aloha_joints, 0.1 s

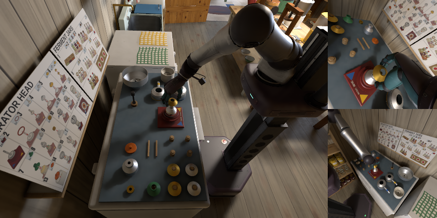R joints -30 61 -50 120 -59 -61 49, 486 -7 157, 1 1 -100, 87 48 2, 55, tips 15 11 125, 24 81 126, 6 81 125, -10 40 64, -21 39 58. Torso joints 883. Base. Camera 562 585 801, -4 -64 -77, -100 1 4
[-0.522, 1.061, -0.872, 2.100, -1.024, -1.073, 0.858, 0.57, 0.015, 0.011, 0.125, 0.024, 0.081, 0.126, 0.006, 0.081, 0.125, -0.010, 0.040, 0.064, -0.021, 0.039, 0.058, 0.883, 0.000, 0.000, 0.000]

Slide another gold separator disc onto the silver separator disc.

[-0.518, 1.068, -0.867, 2.098, -1.017, -1.075, 0.851, 0.54, 0.015, 0.013, 0.124, 0.024, 0.080, 0.125, 0.006, 0.081, 0.126, -0.010, 0.040, 0.064, -0.021, 0.039, 0.059, 0.883, 0.000, 0.000, 0.000]
